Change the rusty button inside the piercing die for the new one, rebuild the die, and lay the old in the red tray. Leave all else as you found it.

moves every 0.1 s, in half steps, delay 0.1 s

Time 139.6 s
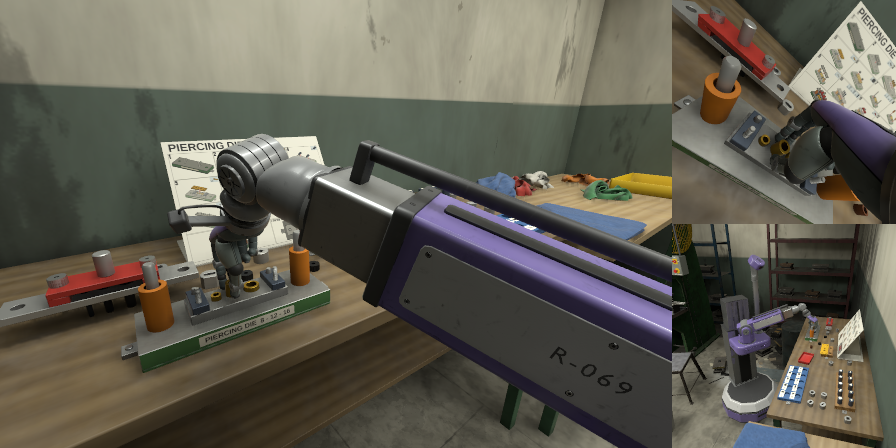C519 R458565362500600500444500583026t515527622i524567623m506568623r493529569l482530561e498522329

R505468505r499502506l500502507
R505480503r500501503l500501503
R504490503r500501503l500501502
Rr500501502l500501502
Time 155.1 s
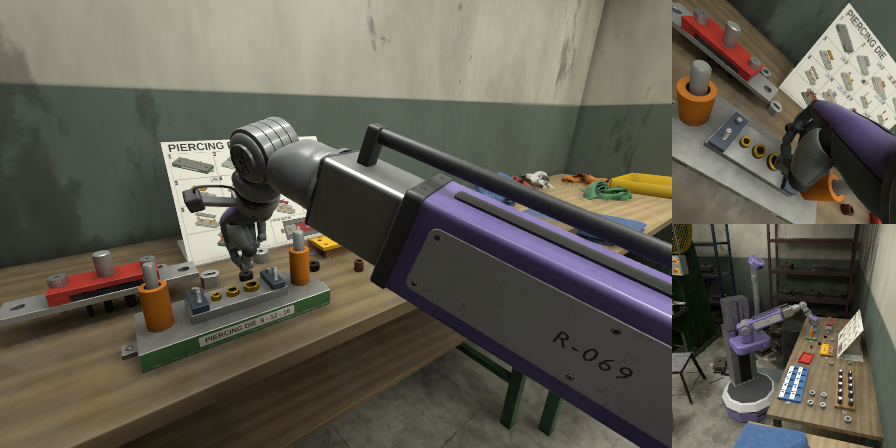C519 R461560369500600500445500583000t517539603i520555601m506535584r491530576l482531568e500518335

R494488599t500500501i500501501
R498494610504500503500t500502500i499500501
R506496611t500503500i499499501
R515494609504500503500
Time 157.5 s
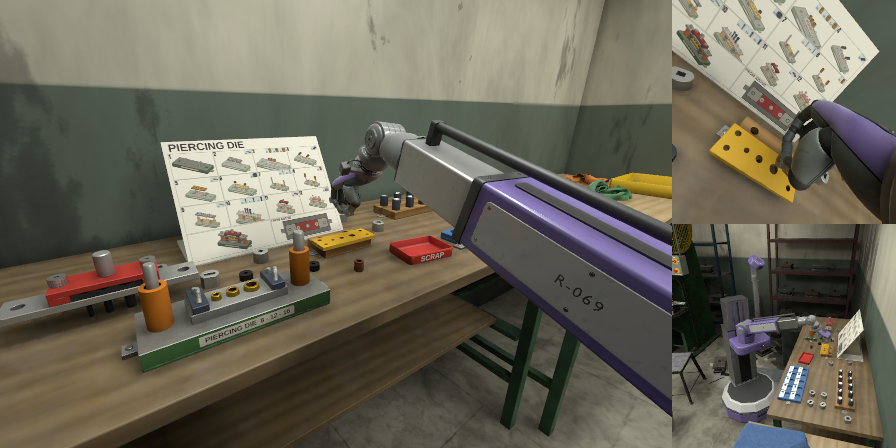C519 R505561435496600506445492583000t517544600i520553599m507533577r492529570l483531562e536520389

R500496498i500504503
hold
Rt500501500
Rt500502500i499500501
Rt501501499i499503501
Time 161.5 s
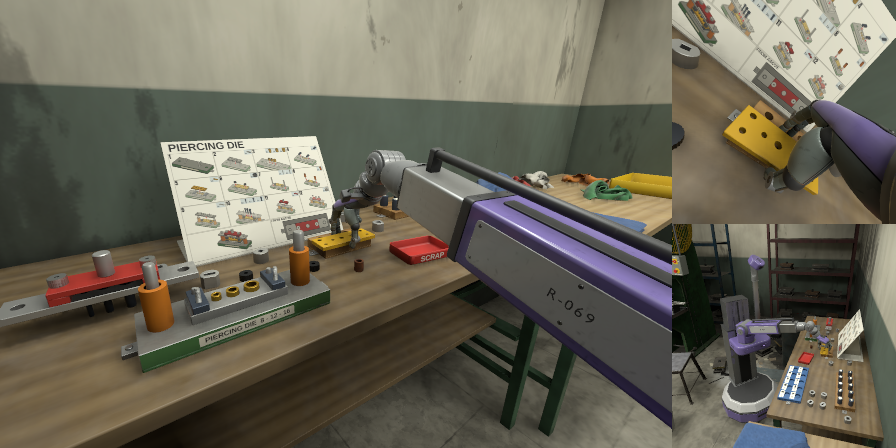C519 R506574434496600508447491584057t515511622i524582623m506584623r491531578l482532570e537531386

Rt500503500
Rt500498500m500495500
Rt500498500
Rm500495500
Rt500504500i500497500m500498500
Rt501525496i499486500m500488498r500499497l501500498
Rt503542487i498476497m500478495r501499496l501499496
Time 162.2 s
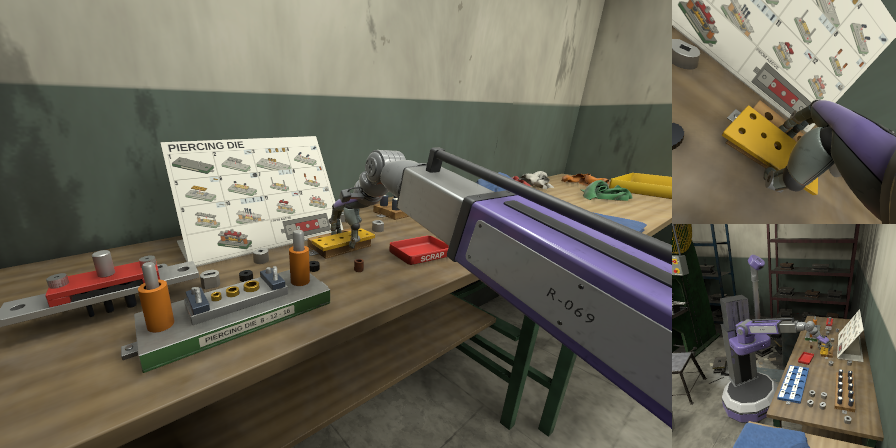C519 R506574434496600508447491584054t515513622i524582623m506582623r491531578l482532570e537531386

Rt505549480i498471495m499473492l502499496
Rr500499496l502499496
Rt506548479i497470494m499473491r500499496l502500496
Rr500499496l501499496
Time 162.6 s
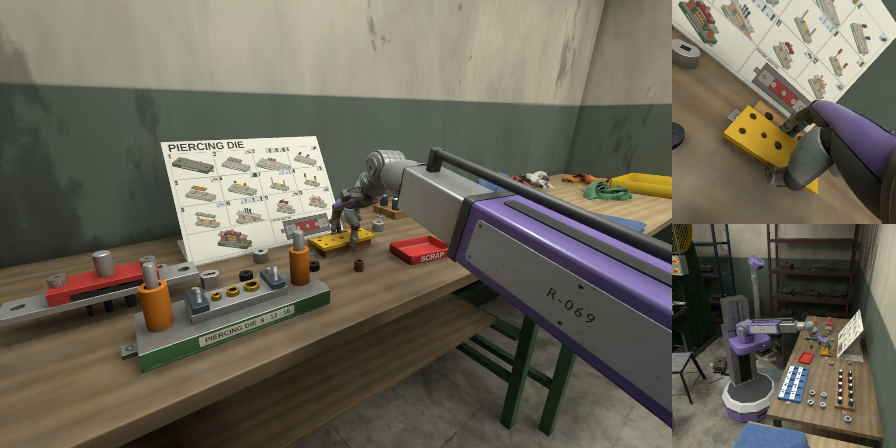C519 R506574434496600507447491584051t515515622i524581623m506581622r492530573l483531564e537531386

Rt506548479r500499496l501499496
Rr500499496l500499496
Rr500499496
Rr500499496
Rr500500496l500501499
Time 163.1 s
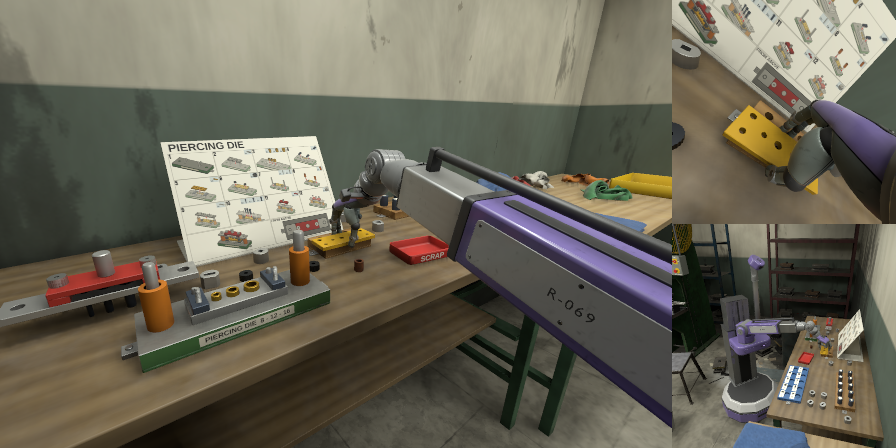C519 R506574434496600507446492584051t515515622i523581623m506581622r492528567l483530558e537531386

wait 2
R502496498r500500497l501501499
R502490498
R502480500498500500500
R502472500496500497500
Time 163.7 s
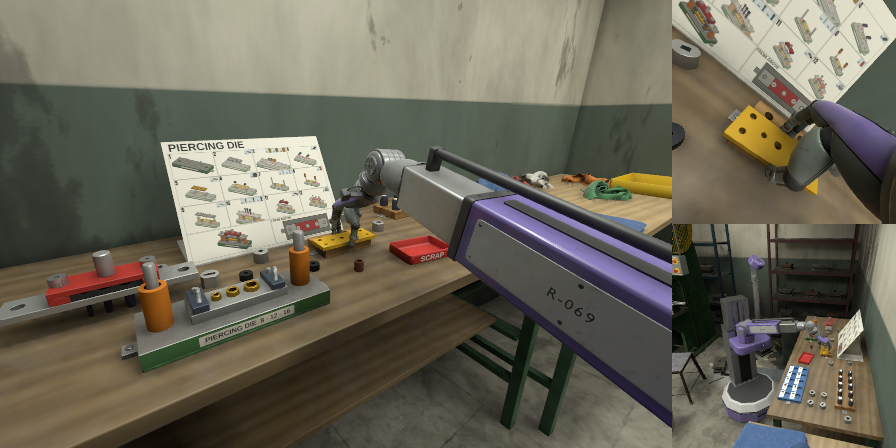C519 R506573434496600507446492584051t515514623i523581623m506581622r492528565l483531556e537530387

R499466496
R495462493498500500500
R488464487
R481468484
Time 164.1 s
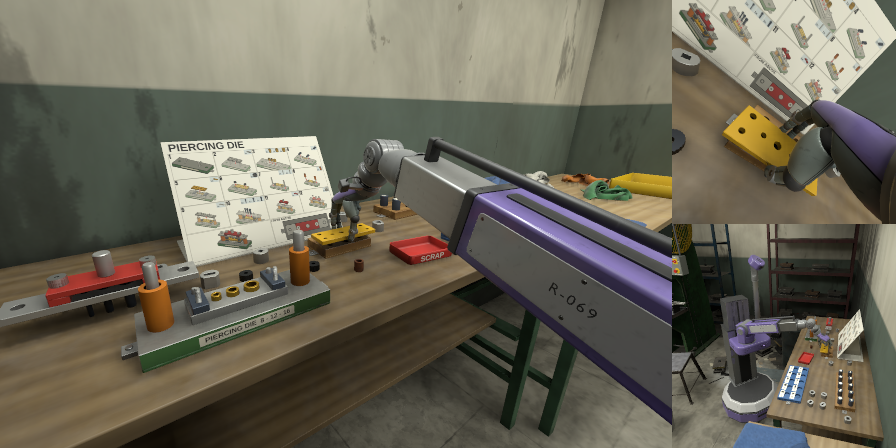C519 R505568433497600505446495584051t516514623i523580623m505580622r492528564l483531556e535524387

R471474474
R462476466
R453474460t504549478m500474492
R450470455
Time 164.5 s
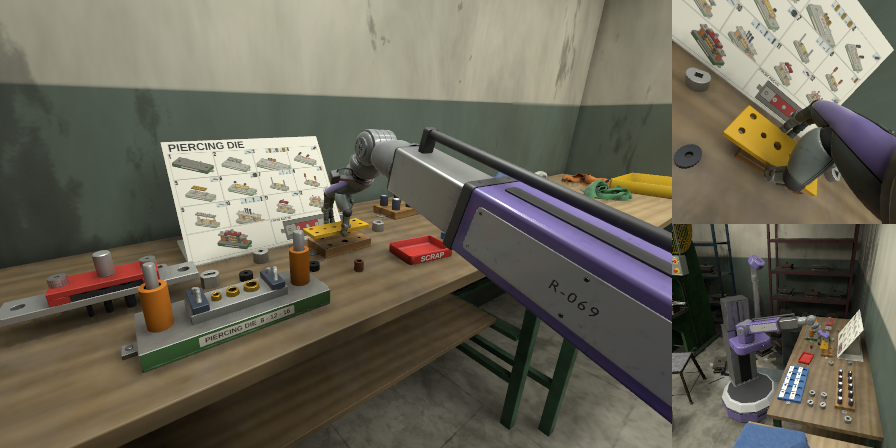C519 R499564428497600504446495584051t516514623i523580623m505580622r492528564l483531556e529521382

R449468451
R448468447
R448468445
R448468443
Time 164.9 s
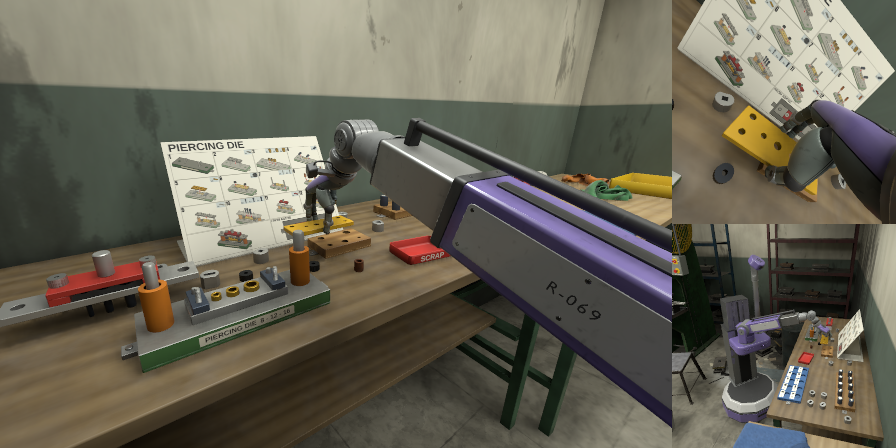C519 R488559419498600505446495584051t515514623i523580623m506581623r492528564l483531556e520517374

R451468441500498500500
R453468439
R457466440
R459466439
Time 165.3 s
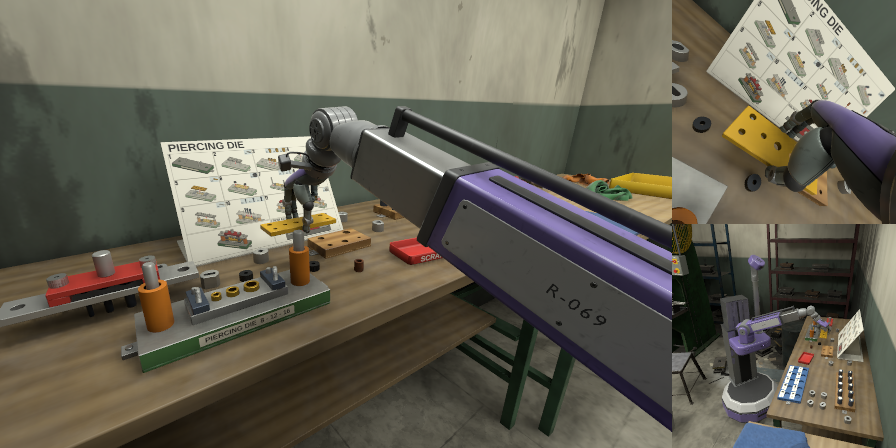C519 R479554408498600505446495584051t515514623i523580623m506581623r492528564l483531556e513513364

R462468435
R463468433
R465468432
R467468432
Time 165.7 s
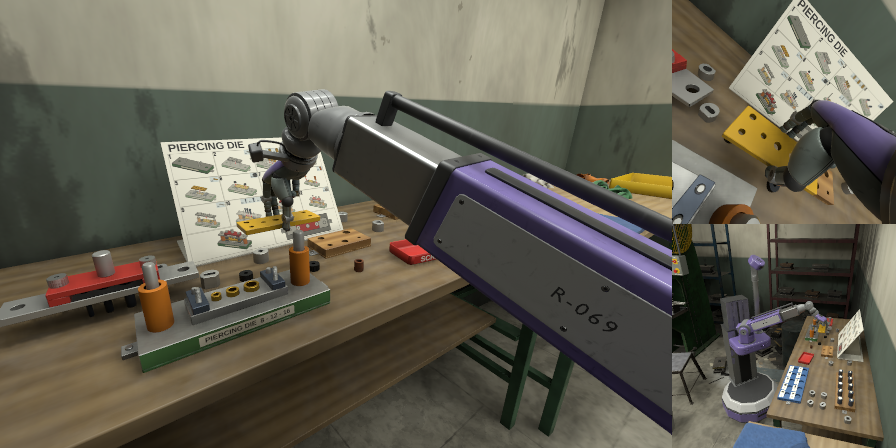C519 R471549395498600505446495584051t515514623i523580623m506581623r492528564l483531556e506508353

R471468431
R474468429500498502500
R479470431
R481472433
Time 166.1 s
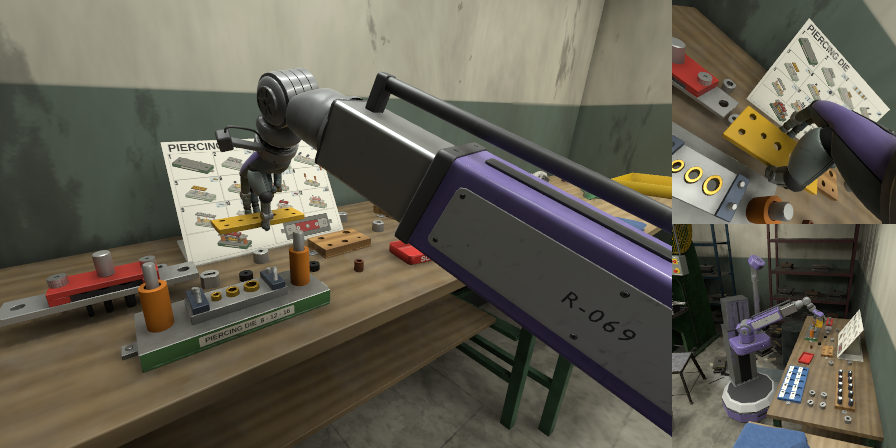C519 R465544382497600505445494584051t515514623i523580623m506581623r492528564l483531556e502505342

R484476438
R489482445
R492490451
R492498460
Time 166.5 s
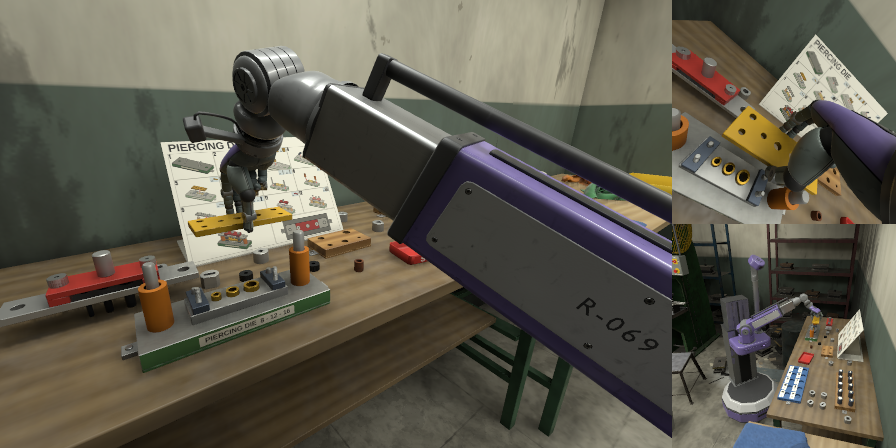C519 R461540370497600505445494583051t515514623i523580623m506581623r492528564l483531556e500503333

R494508470
R497514477
R499524484
R500532490
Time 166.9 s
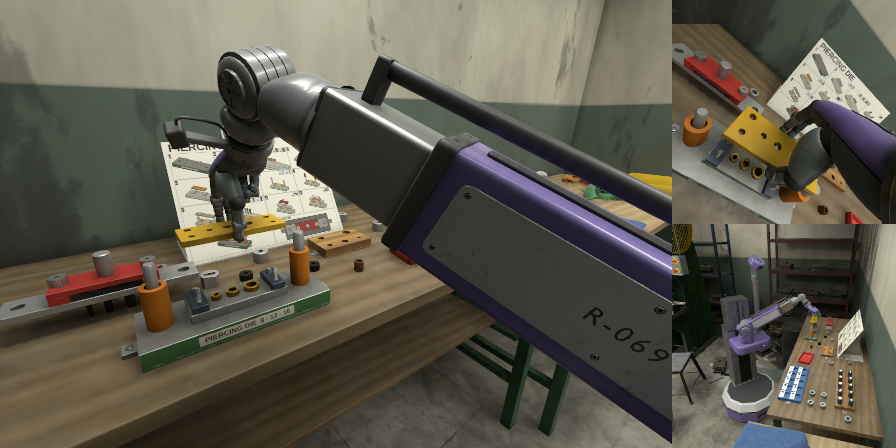C519 R460543364497600505445494584051t515514623i523580623m506581623r492528564l483531556e500506329

R501542496
R502544498t506549477i498471494
R502542498
R502534498
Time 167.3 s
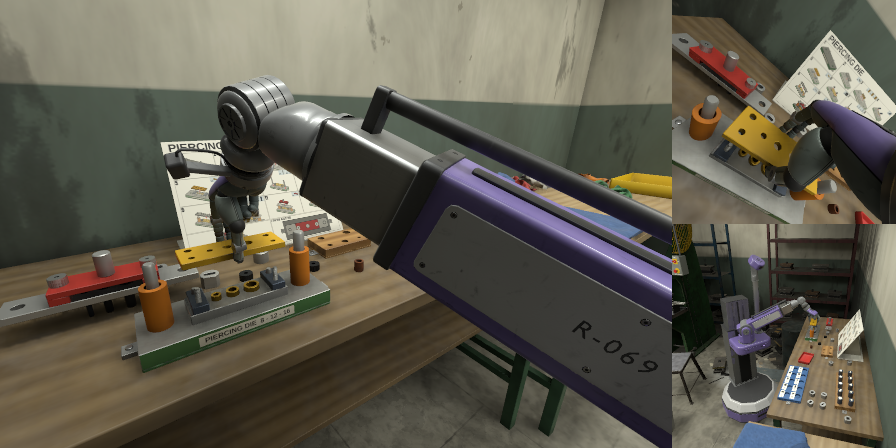C519 R460552363497600505445494583051t515514623i524580623m506581623r492528564l483531556e500514328

R502524500
R502514500
R502504500
hold
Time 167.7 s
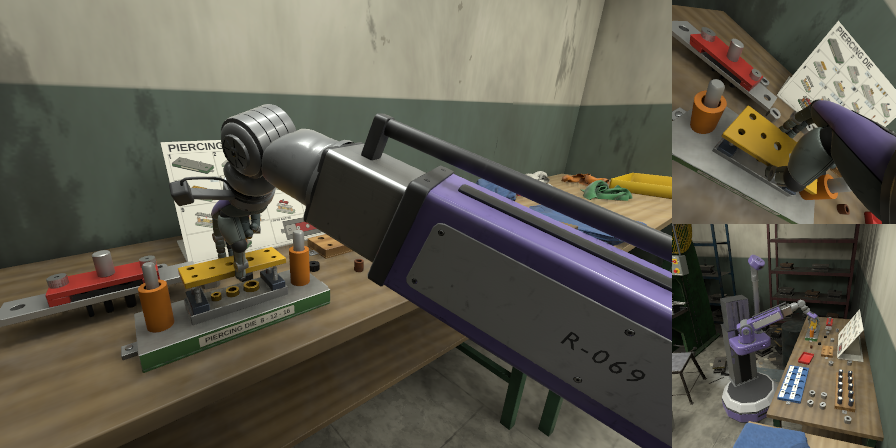C519 R460558363497600505445494583051t515514623i524580623m506581623r492528564l483531556e500517328

R502496498
hold
hold
R502498500501500496500
R502504500501502494500
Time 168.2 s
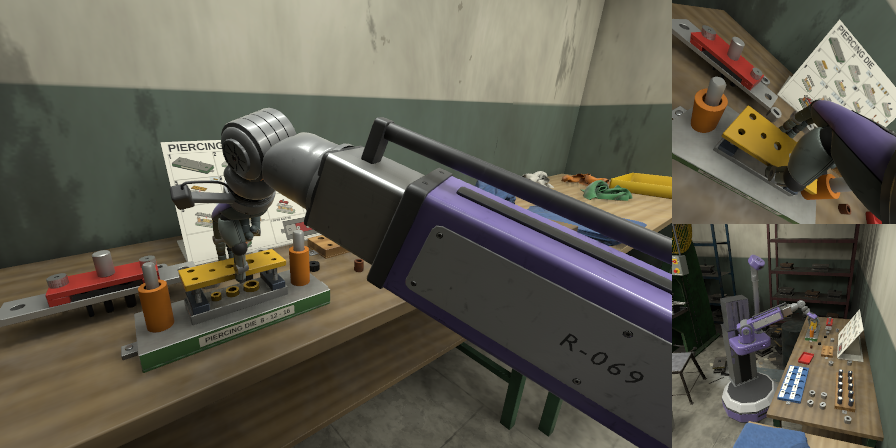C519 R460558363498600505445495583051t515514623i524580623m506581623r492528564l483531556e500518328

R502508498
R502508498
hold
hold
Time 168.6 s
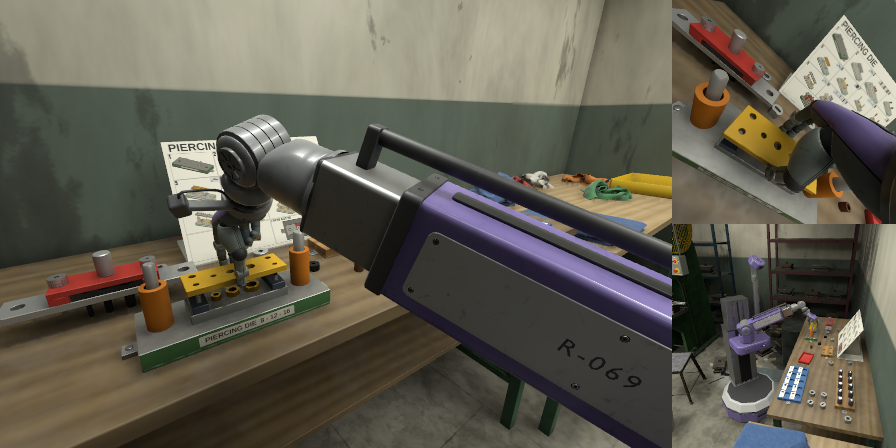C519 R460561363500600505446495584051t515514623i524580623m506581623r492528564l483531556e499519327

hold
hold
Rt507549477
R502498500
R502504500
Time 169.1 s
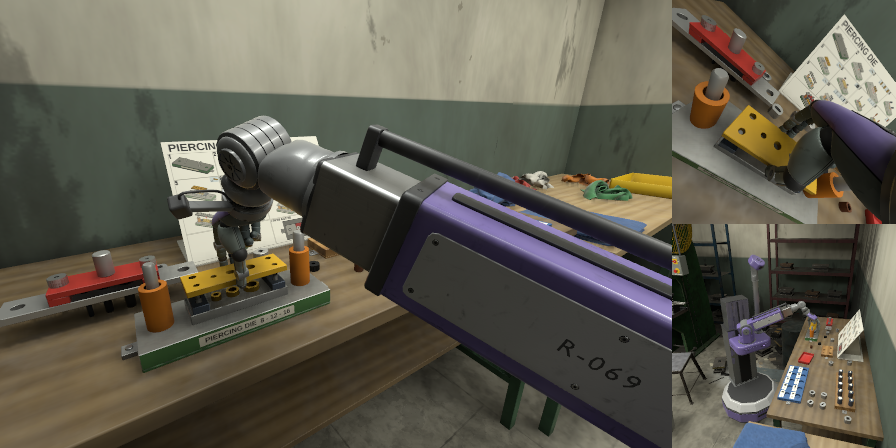C519 R460561363500600505446495584051t516514623i524580623m506581623r492528564l483531556e499519327

R502508498
R502510498
R502510498
R502512498
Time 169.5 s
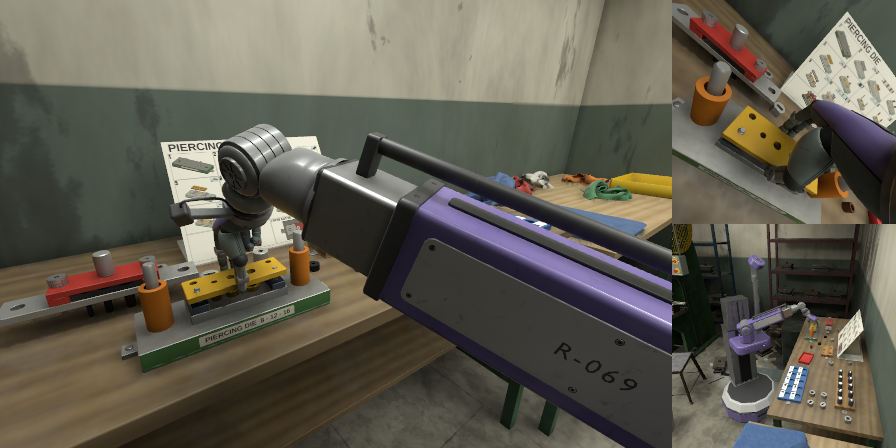C519 R460563363500600505446495584051t516514623i524580623m506581623r492528564l483531556e500522327

R502508498
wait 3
R502498500t503528493i499485499m499486497r500500499
Rt501500500i500501500m500501500r500500499
Rt500499500r499500500
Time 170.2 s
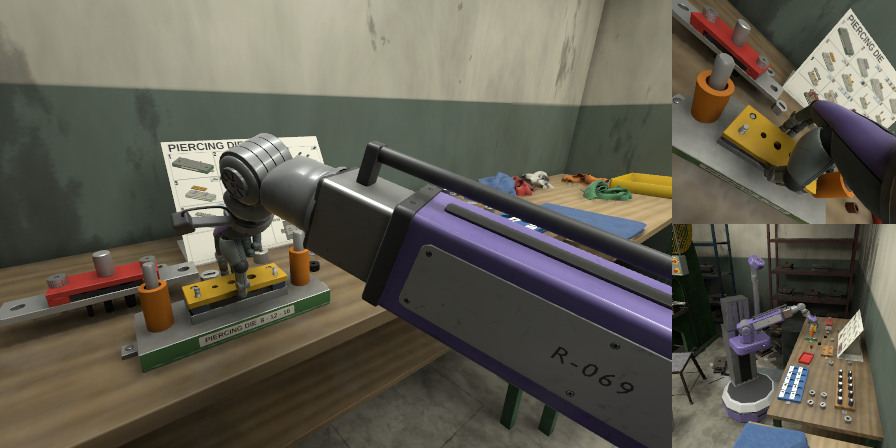C519 R460565363499600505446495584052t516514623i524581623m506581623r492528564l483531556e500523327

Rr499500500
Rt500501500i499500500m500501500r500500499
Rt500500499i500501500r500500499
Rt500496499i500505500m500505500r500500501l500500501
Rt499492499i500509499m500507500r500501505l499500502
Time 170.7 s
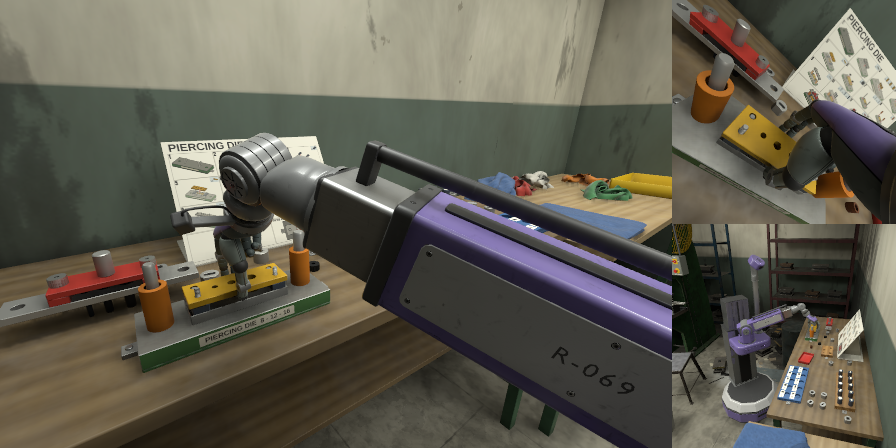C519 R460565363500600505446495584057t516511622i524584623m506584623r492528565l483531556e500523327

Rt499491500i500509499m500510500r500501506l499500507
Rt499496500i500505499m500506500r499502509l500500510
Ri500501500m500502500r499502508l500501507
Rt500501500i500498500m500499500l499501504
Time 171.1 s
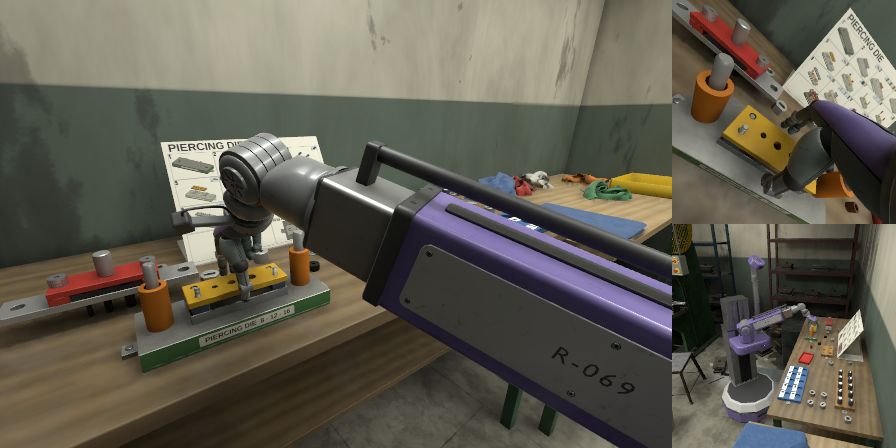C519 R460565363500600505446495584075t515503622i524593622m507593623r492530573l483531564e500523327

R502488498t500501500m500498500r500501503l500501502
R502466498t500501500i500498500m500497500l500501505
R497452514500496500500
R488452538500490500500l500500503
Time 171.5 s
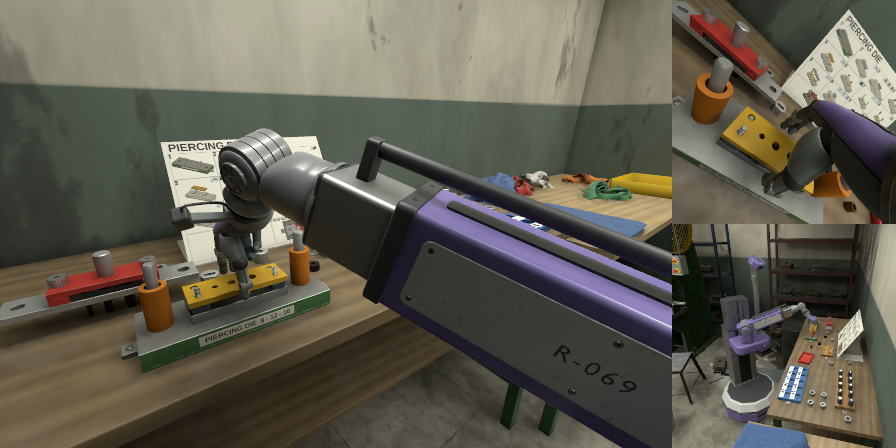C519 R460561363499600505446495584071t515504622i524590622m507591623r491531578l482532569e499519328

R480466569500480500500
R473486594498474500500
R475502605498468500500
R482508611498464500500
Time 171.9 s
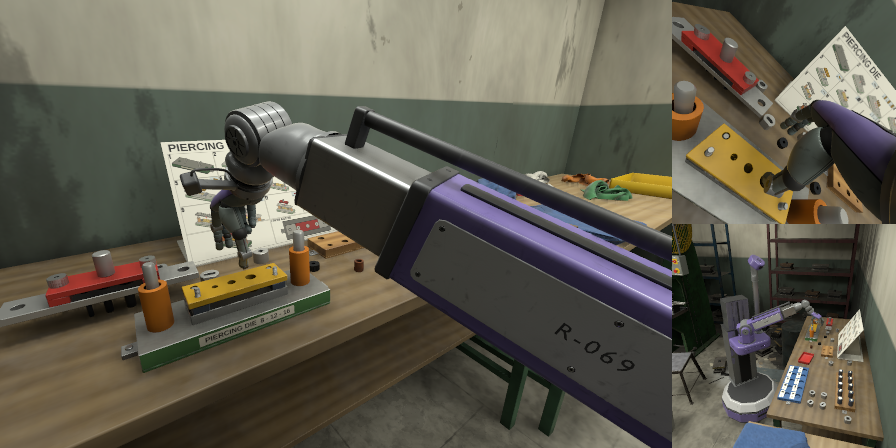C519 R455556377500600504435497576070t515505622i524590622m507590623r491531578l482532570e496515346

R501508604500462500500
R522510594498462500500
R546510577498462500500
R571510563498460500500
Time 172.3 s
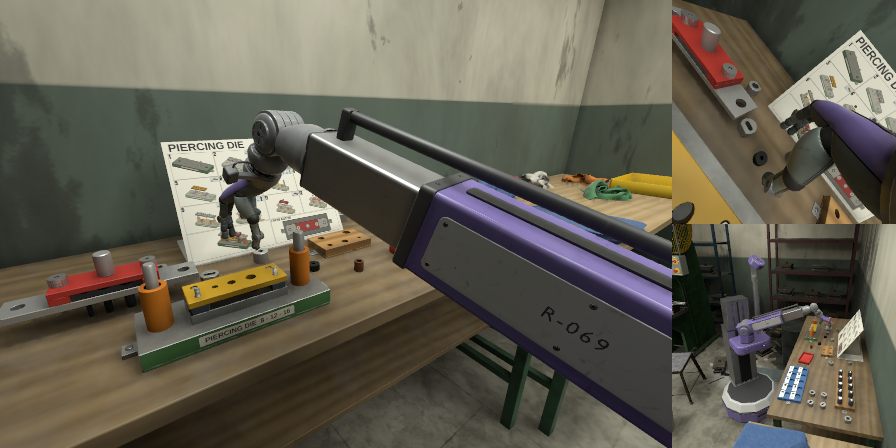C519 R456558397500600502417499556070t515505622i524590622m507590623r491531578l482532570e500516368

R591508543498462500500
R607508528498464500500
R611512516498468498500
R608520512498470498500
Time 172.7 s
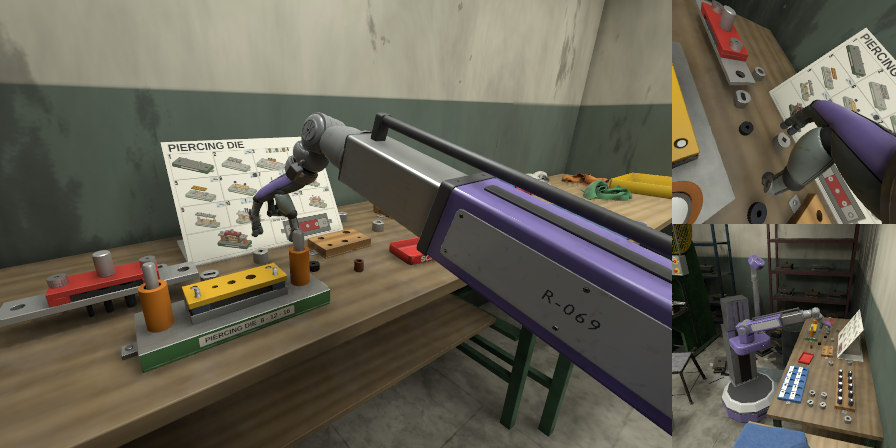C519 R474560405500600501406499534070t515505622i524590622m507590623r491531578l482532570e518518380

R586530507498476498500
R552538504498486500500
R524534501500494500500
R508518500
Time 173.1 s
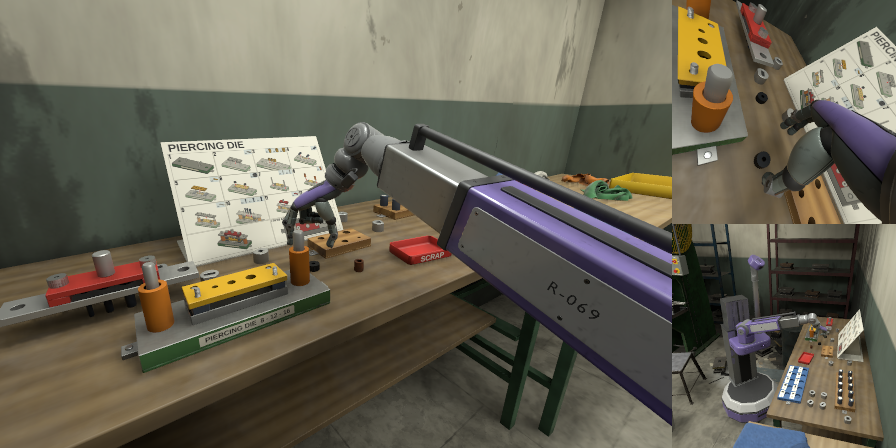C519 R488567407500600500402500520070t515505622i524590622m507590623r491531578l482532570e529523383

hold
hold
hold
R500506498t500503500i500491501m500496500
R500514500t500507500i500490501m500493500
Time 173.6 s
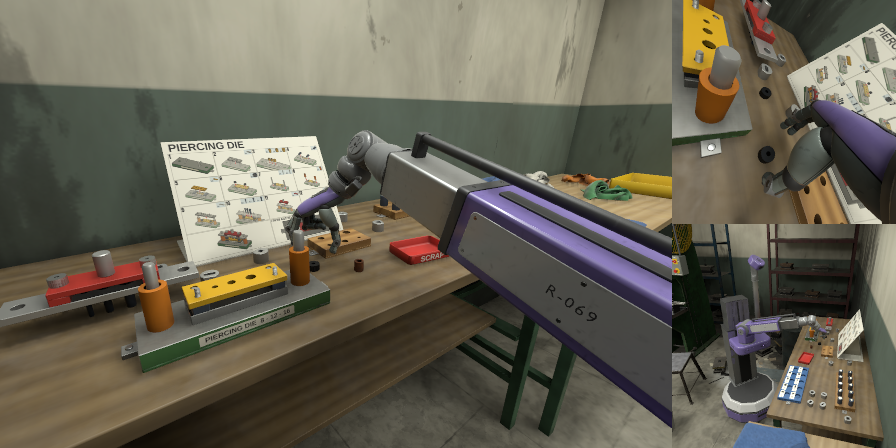C519 R489569407500600501402500520070t515505622i524590622m507590623r491531578l482532570e529524383

R500520500t500510500m500490500
R502520500t500510500i500496500m500490500
R502518498t500507500i500497500m500495500
R502516498500500498500t500505500i500497500m500496500
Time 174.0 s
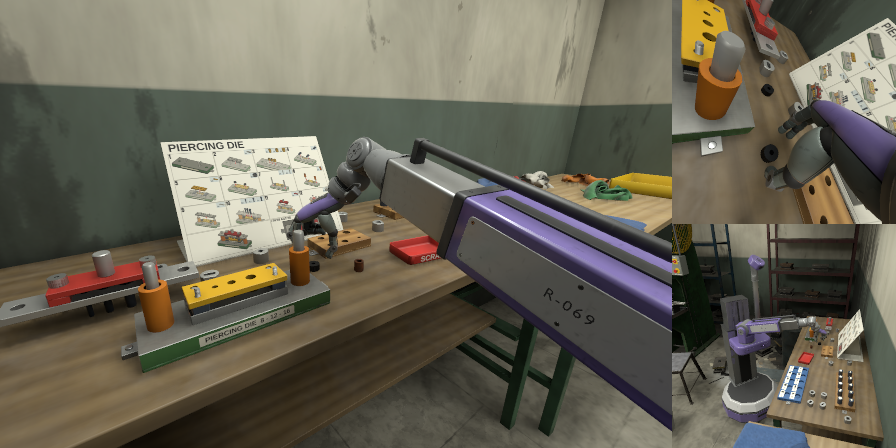C519 R489573407500600500402500520049t515515622i524580623m506578623r491531578l482532570e529528383

R500516498t500499500i500497500
R500516498t500499500
R502512498t500501500
R502510498i499497500m500498500
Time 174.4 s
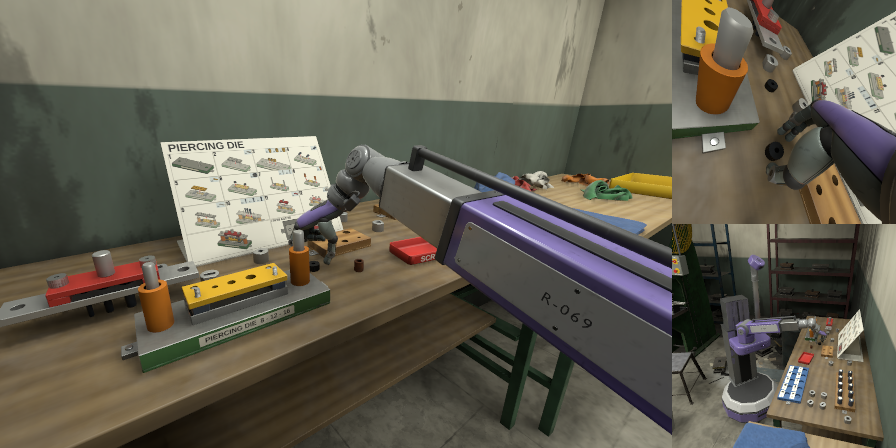C519 R488576407501600501402501520044t515517622i524577623m506576623r491531578l482532570e528531383

R502510500t501511498i499493499m500494499r500499496l501500498
R502510500t500501500i500500499m500501500r500500499l500500501
R502506500i500502500l500500501
Rr500500501
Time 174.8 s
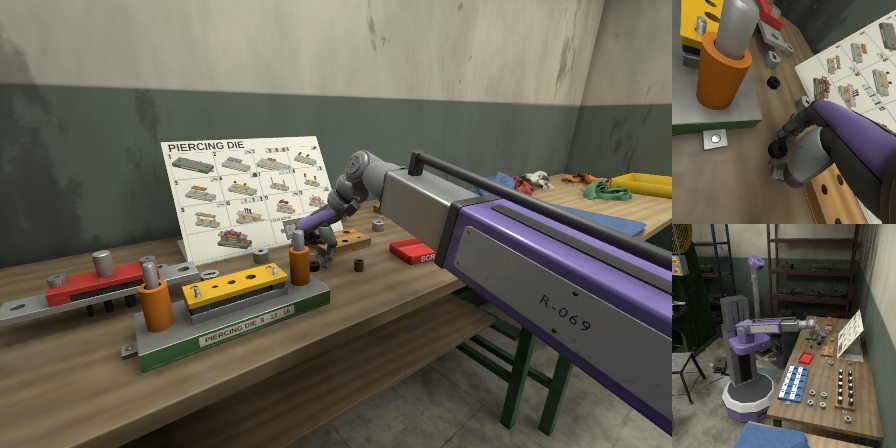C519 R489578407501600500402501520036t516522622i523574622m506574623r491531577l482532570e529532383

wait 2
Rt500504500i500497500m500496500
Rt500506500i500494500m500493500
Rt500506500i500493500m500490500
Rt500505500m500495500
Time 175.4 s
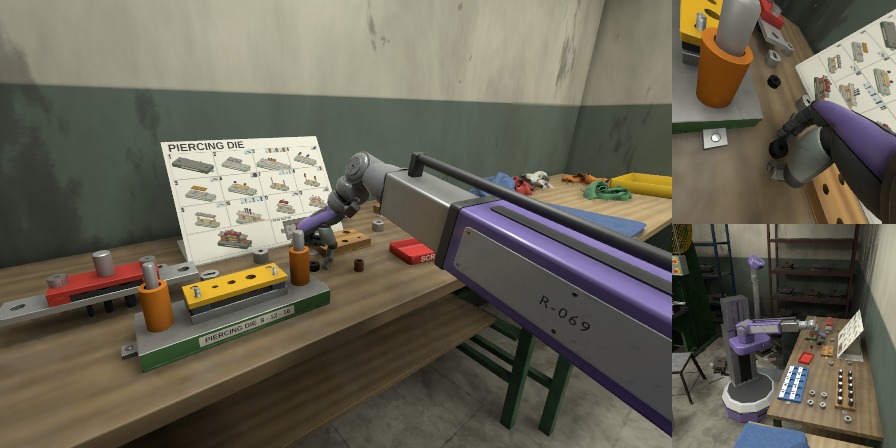C519 R489579407501600501402501520033t515524622i523571623m506571623r492531578l482532570e528532383

Rt500504500i500495500m500496500
Rt500502500i500498500m500499500
Rt500504498i500497499m500496499r500500499l501500500
Rt501510497i500495499m500494498r500499496l501500497
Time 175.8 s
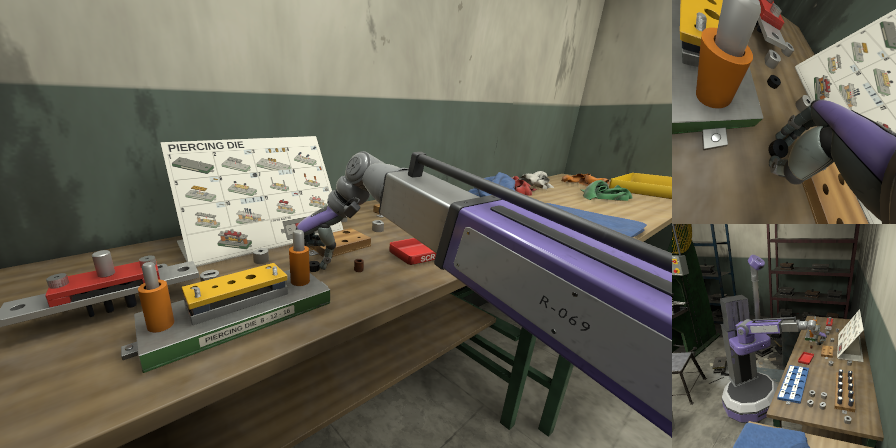C519 R489579407501600501402501520024t515527622i523567623m506566623r492531578l482532570e528532383

Rt501515495i499492498m499492497l502499496
Rr500499496l502499496
Rr500499496l502499496
Rm500493498r500499496l501499496
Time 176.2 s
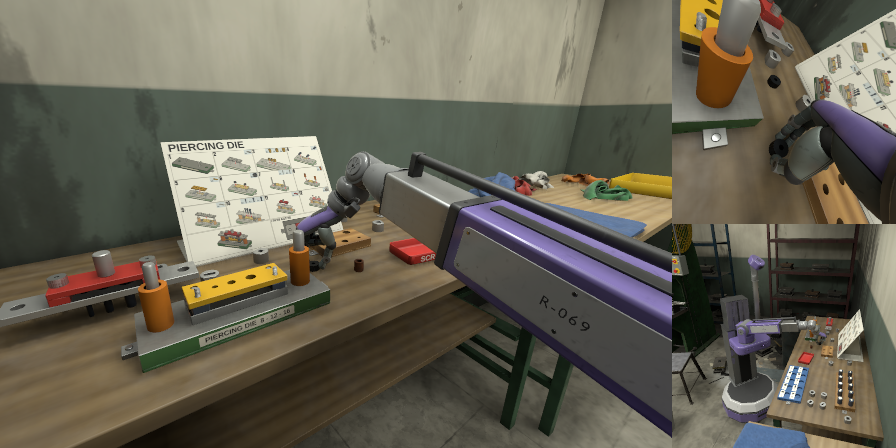C519 R489579407501600501402501520020t515529621i523565622m506564622r492530575l483531566e529532383

R500488498r500499496l501499496
R500472498500500502500r500499496l501500496
R495450497r500499496
R487428495r500499496l500500498
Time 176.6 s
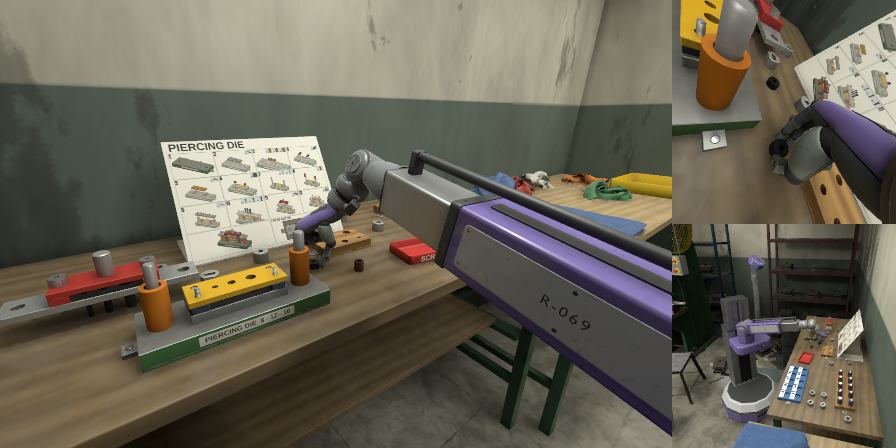C519 R488576407500600500402500520020t515529621i523565622m506564623r492529570l484530560e528529383

R459426490500502500500r500499496l500500498
R426440483500504500500
R397462475498504500500t501513496r500500496l500501499
R390474469500506502500
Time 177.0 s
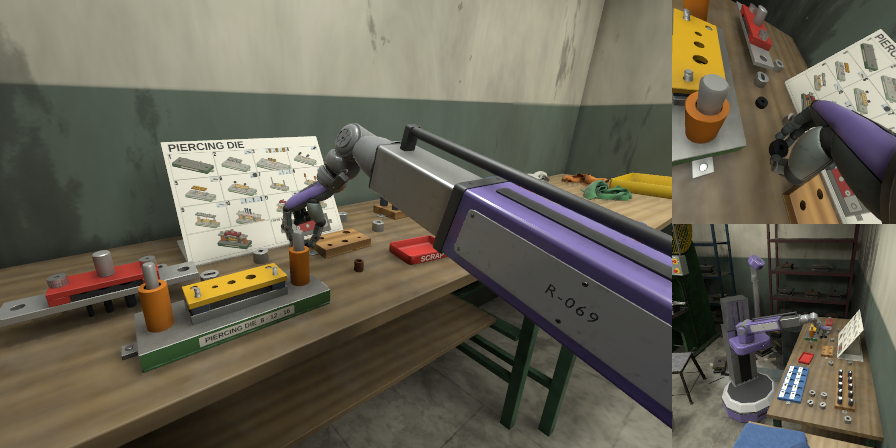C519 R478563405501600500402501522020t515529621i523565622m506564623r492528567l483530558e517519381

R403476454500506502500
R427474428500508502500
R470476408500508500500
R519478398502508500500
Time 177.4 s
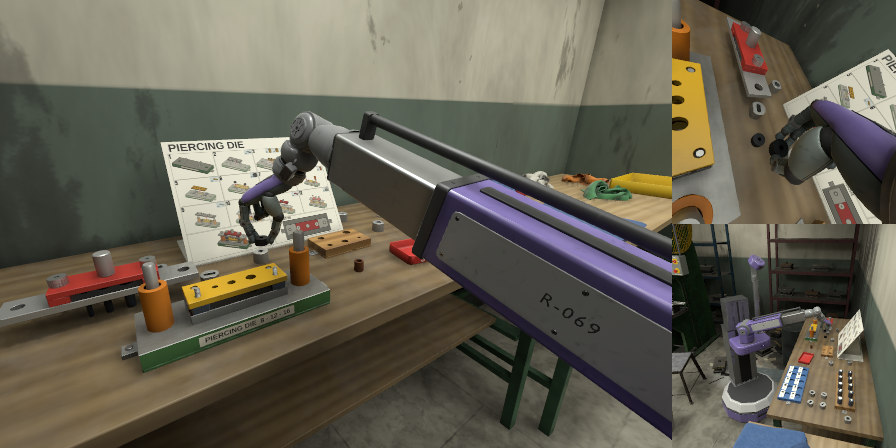C519 R460559394501600500403501526020t515529621i523565622m506564623r492528565l483531557e504515370

R555480401502506502500
R570482406500506502500
R563490419
R549502441498504500500
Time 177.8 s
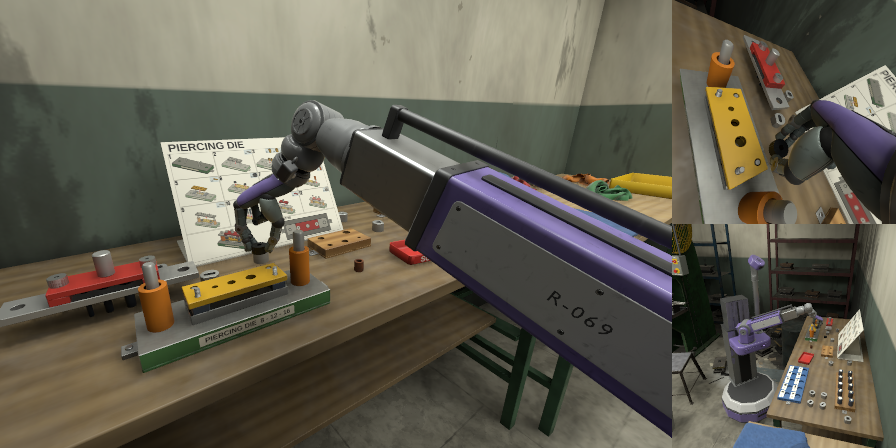C519 R470555375500600501405499531020t515529621i523565622m506564623r492528565l483531557e516514351

R531506466
R515504485
hold
hold
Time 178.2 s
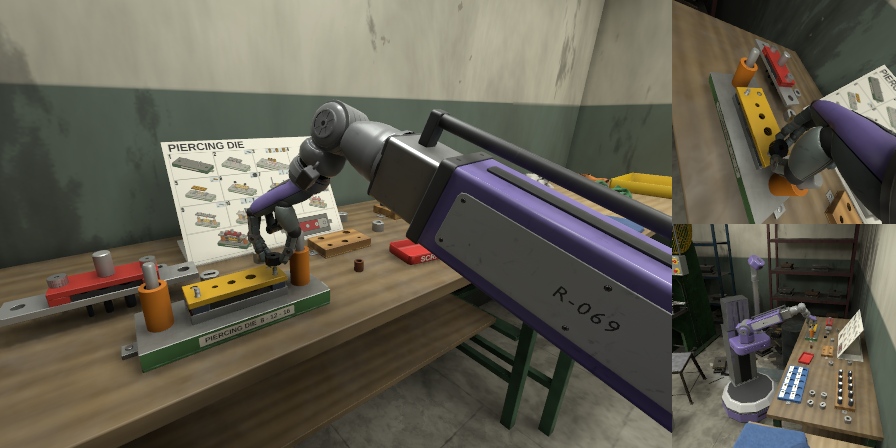C519 R475556369500600500405500532020t515529621i523565622m506564623r492528565l483531557e519515347

hold
hold
R502498500
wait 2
R504506503
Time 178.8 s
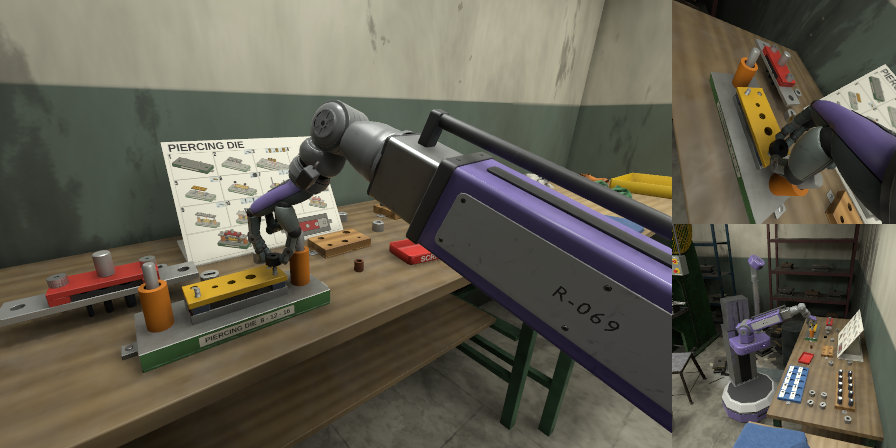C519 R475557369500600500405500532020t515529621i523565622m506564623r492528565l483531557e519515347

R503510505
R504510503
R504506501
R502504500
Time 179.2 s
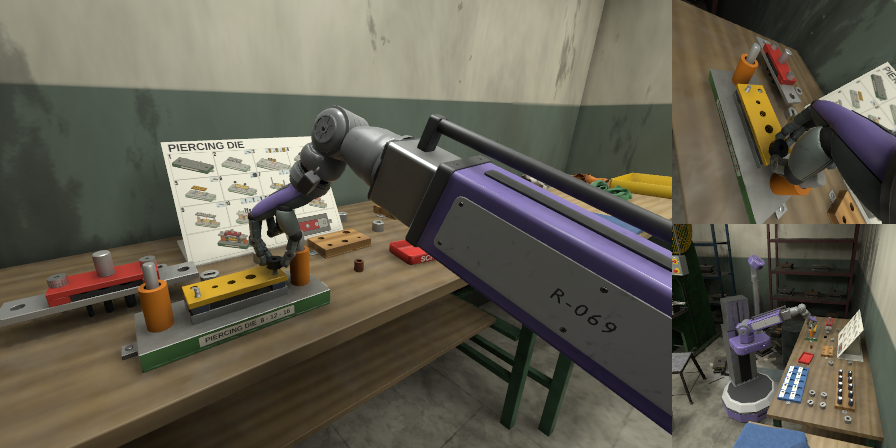C519 R475559370500600500405500532020t515529621i523565622m506564623r492528565l483531557e520517347

R500504500
R500504498t500512496m500492497r500501498
R503504496
R502504498
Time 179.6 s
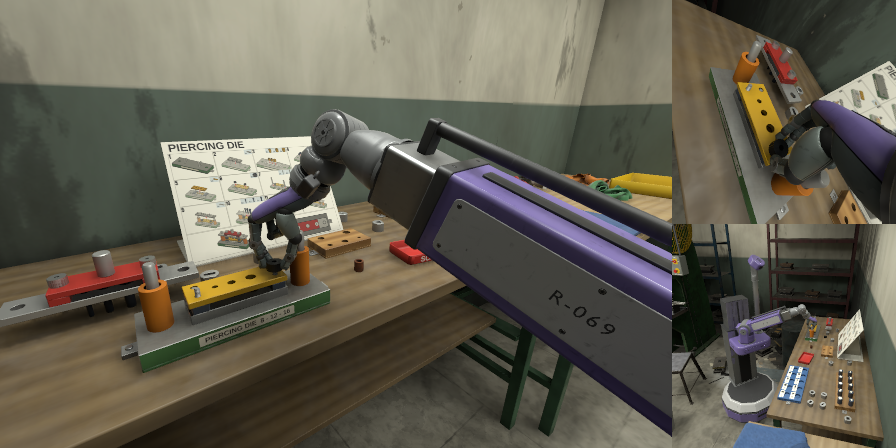C519 R475560370500600500405500532020t515529621i523565622m506564623r492529564l483531557e519518347

R502506500
hold
hold
R504500501
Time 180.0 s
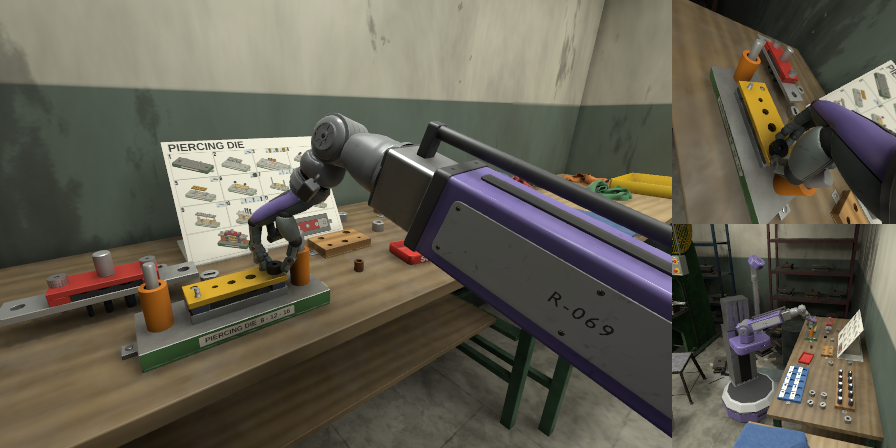C519 R475561370500600500405500532020t515529621i523565622m506564623r492529564l483531557e519519347

hold
R502500500500500498500
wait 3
Rt500506499i500497500m500496499r500500499
Rt500499500i500499500m500499500r501500500l501500500
Ri500501500m500501500r499500500l500500499
Rr499500500l499500500
Rt500499500i500501500m500501500l500500501
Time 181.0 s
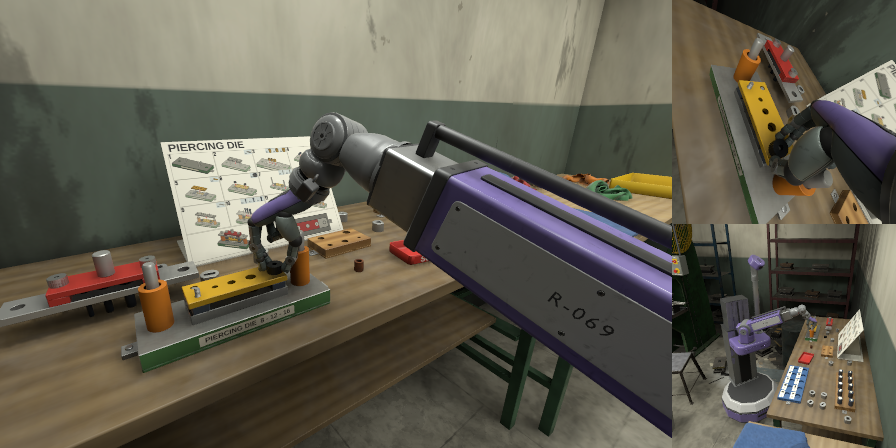C519 R475561370501600500405501532024t515527622i524567623m506565623r492529564l482531556e519519347

Ri500501500m500501500l500500501
Rt500495500i500505500m500506500
Rt500493500i500510500m500510500r500500505l500500505
Ri500508500r500499506l501499507
Rt500496500i500504500m500505500r500502509l500500506
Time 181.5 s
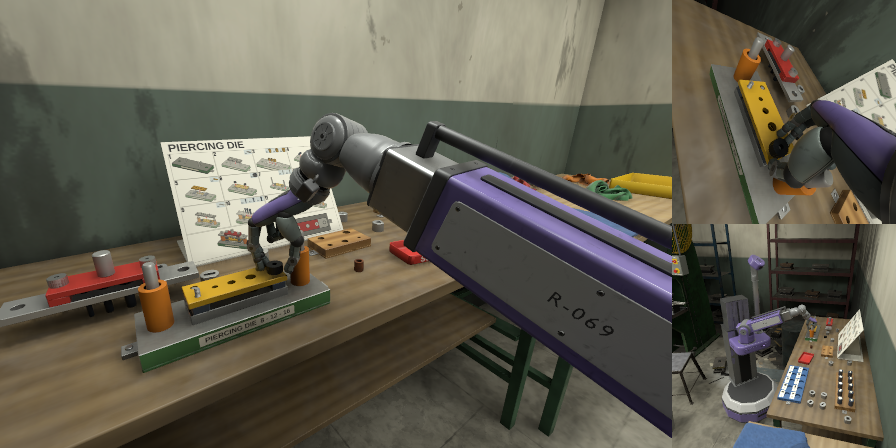C519 R475561370501600500405501532039t515521622i524576623m506574623r492529569l482530561e519519347

Rl500500506
Rr499502505
R502486500r499501504l500502506
R502466500
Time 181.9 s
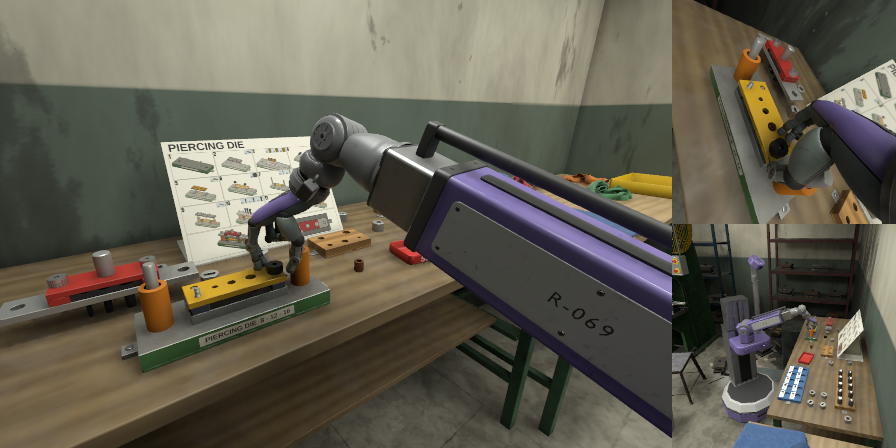C519 R475560370501600500405501532042t515519622i524576623m506576623r491531576l482531567e519518347

R499452506500504500500
R489454514500514502500l500501502
R481470525500526500500
R475490532502534500500
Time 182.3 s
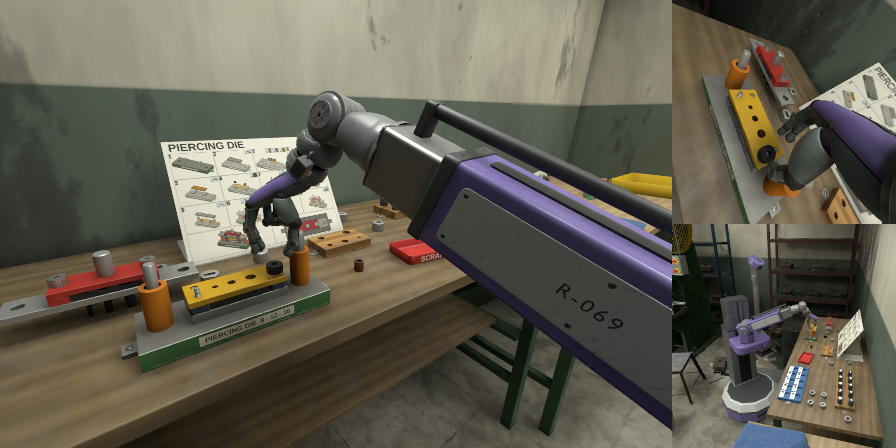C519 R473553372500600500408501540042t515519622i524576623m506576623r491531578l482532570e517512348

R472504537502538500500
R470512539502540502500
R470512539500540500500
R470512537500540500500
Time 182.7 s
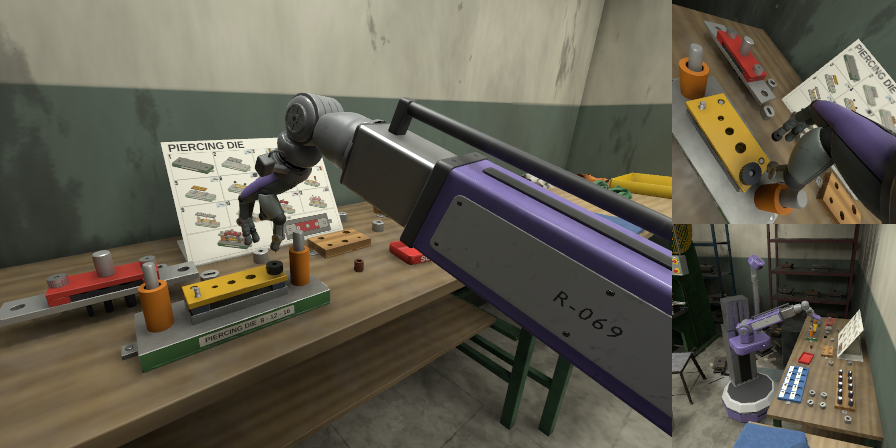C519 R467554380500600500422500562042t515519622i524576623m506576623r491531579l482532570e509513349

R470512537502540500500
R470512539502542500500
R470514537502540500500
R470516539502540500500
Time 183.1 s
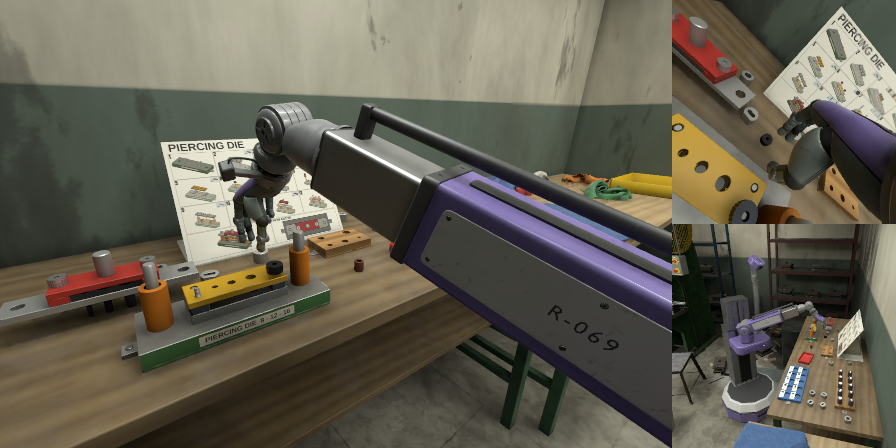C519 R461557387501600500442500581042t515519622i524576623m506576623r491531579l482532570e498515352

R472522537502538500500
R470534537500538500500
R478544530500532500500
R486548520500522500500
